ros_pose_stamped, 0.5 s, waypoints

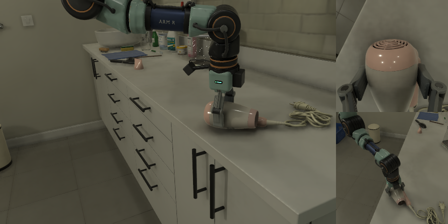R 427 -226 936, 10 11 -99, 80 59 15, 72. Base. Camera 45 -772 1214, 35 86 -37, 91 -40 -6
pose: {position: {x: 0.4272, y: -0.2265, z: 0.9360}, orientation: {x: 0.449, y: 0.890, z: 0.075, w: 0.020}}
gripper: {position: 0.0715}
base: {forward: 0.0000, left: 0.0000, turn_left: 0.000}

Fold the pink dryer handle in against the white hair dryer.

pose: {position: {x: 0.4272, y: -0.2264, z: 0.9362}, orientation: {x: 0.449, y: 0.890, z: 0.075, w: 0.020}}
gripper: {position: 0.0957}
base: {forward: -0.0001, left: 0.0002, turn_left: 0.000}
